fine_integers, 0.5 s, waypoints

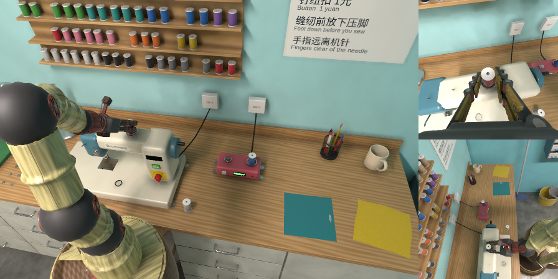R 272 416 332, 58 43 -69, 59 -81 0, 32. Camera 101 -514 1126, 35 61 -71, 84 -54 -5
27219,41621,33212,-25522,-8342,-10904,3219

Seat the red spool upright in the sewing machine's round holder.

27183,41590,32102,-25597,-8329,-10942,5036
